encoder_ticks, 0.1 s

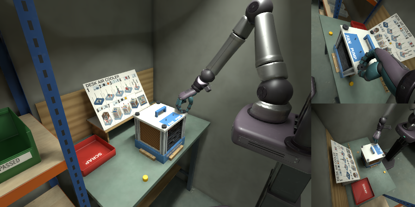R joints 42 36 27 124 71 20 -132, 450 -15 257, 1 1 -100, 73 68 2, 19, tips 15 29 124, 24 64 125, 6 63 125, -10 43 56, -22 42 51. Torso joints 921. Base. Camera 47 757 735, 56 -70 -46, -78 -63 1
2529,2453,2356,3453,2860,2270,542,19,15,29,124,24,64,125,6,63,125,-10,43,56,-22,42,51,921,0,0,2048

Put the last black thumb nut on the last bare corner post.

2558,2452,2409,3493,3187,2183,330,5,16,45,120,22,57,123,5,54,122,-10,43,55,-21,41,52,921,0,0,2048
